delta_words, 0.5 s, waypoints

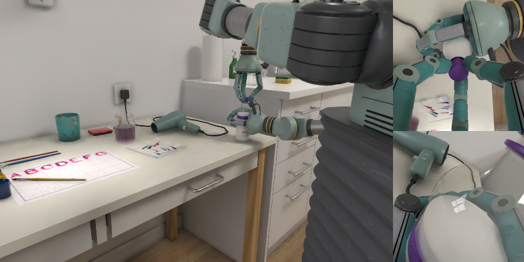R 135 239 1049, -78 1 63, 63 -1 78, 0, tips 0 -6 141, 5 2 141, -4 3 140. L 181 150 999, 0 100 0, 89 0 -45, 16, tips 0 15 145, 10 -11 145, -18 -6 146. Camera 309, 0 27 96, 100 -1 0

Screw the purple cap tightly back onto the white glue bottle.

R right 1 down 2 near 1 tipleft 1 open 46t500529477i463481458m534478460 L down 1 near 1 cw 14 open 3t497478487i477530476m541504473
